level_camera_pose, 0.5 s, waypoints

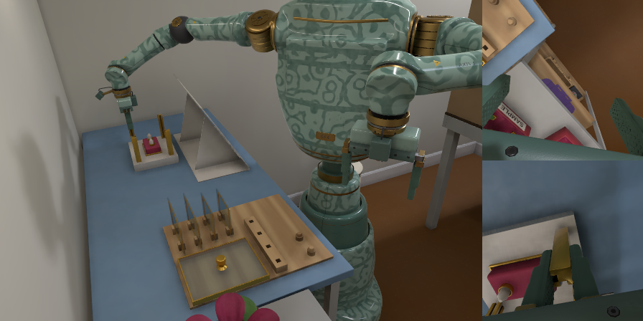R -471 574 1340, 2 100 -1, -33 1 94, 17. L 239 410 600, 0 100 0, 88 0 -48, 110. Base. Camera 685, -3 49 87, 100 6 0
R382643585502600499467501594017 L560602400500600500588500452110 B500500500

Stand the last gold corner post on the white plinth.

R383646585502600499467502594000
